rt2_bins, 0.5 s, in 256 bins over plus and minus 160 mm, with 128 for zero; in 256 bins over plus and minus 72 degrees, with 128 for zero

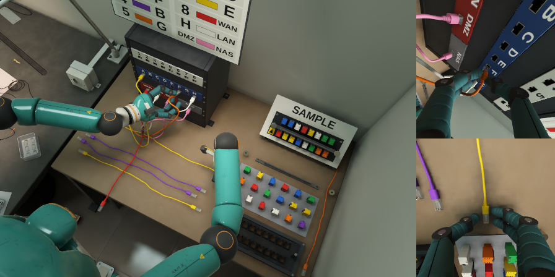R 572 -276 22, -1 0 -100, 100 1 -1, 21, tips 0 -19 145, 12 18 146, -12 20 146. L 672 -38 210, 88 -38 -27, 43 43 79, 11, tips 0 6 145, 12 -12 143, -12 -32 147. Base. Camera 161 -394 1171, 40 17 -90, 46 -89 3

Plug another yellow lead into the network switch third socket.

0 128 128 122 128 128 128 213 128 126 130 128 130 129 128 128 129 130 130 130 127 122 133 255 128 128 128 128 128 128 128 128 128 128 128 128
